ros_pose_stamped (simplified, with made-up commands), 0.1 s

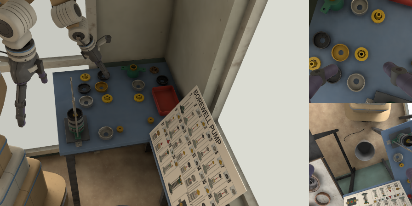R 340 -66 443, 0 0 -100, 0 100 0, 126, tips 0 -74 146, 0 74 147. L 410 345 191, 27 24 -93, 67 -75 -1, 63, tips 0 40 146, 0 -40 146. Base. Camera 649 -576 1080, -1 67 -75, 98 14 11
right_pose: {position: {x: 0.3395, y: -0.0664, z: 0.4428}, orientation: {x: 0.000, y: -1.000, z: 0.001, w: 0.000}}
right_gripper: {position: 0.1261}
right_thumb: {thumb_x: 0.0000, thumb_y: -0.0744, thumb_z: 0.1461}
right_index: {index_x: 0.0000, index_y: 0.0736, index_z: 0.1467}
left_pose: {position: {x: 0.4097, y: 0.3446, z: 0.1913}, orientation: {x: -0.919, y: -0.350, z: -0.170, w: 0.068}}
left_gripper: {position: 0.0633}
left_thumb: {thumb_x: 0.0000, thumb_y: 0.0402, thumb_z: 0.1459}
left_index: {index_x: 0.0000, index_y: -0.0398, index_z: 0.1464}
base: {forward: 0.0000, left: 0.0000, turn_left: 0.000}

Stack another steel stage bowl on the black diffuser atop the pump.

right_pose: {position: {x: 0.3395, y: -0.0664, z: 0.4426}, orientation: {x: 0.000, y: -1.000, z: 0.000, w: 0.000}}
left_pose: {position: {x: 0.4404, y: 0.3689, z: 0.1565}, orientation: {x: -0.909, y: -0.370, z: -0.177, w: 0.072}}
left_gripper: {position: 0.0634}
left_thumb: {thumb_x: 0.0000, thumb_y: 0.0403, thumb_z: 0.1459}
left_index: {index_x: 0.0000, index_y: -0.0396, index_z: 0.1464}
